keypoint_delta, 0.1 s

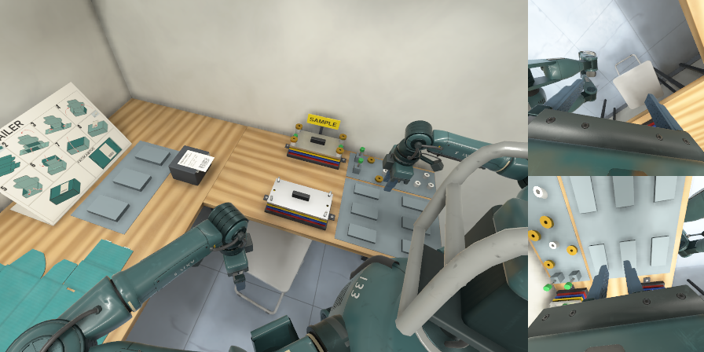R 414 661 516, 1 100 2, -23 2 -97, 28. L -60 657 250, 0 100 0, -30 0 95, 110. Base. Camera 1654, 2 77 63, 100 -2 0

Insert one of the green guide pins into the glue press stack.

R499501504499500500502500500 L500500500 B500500500
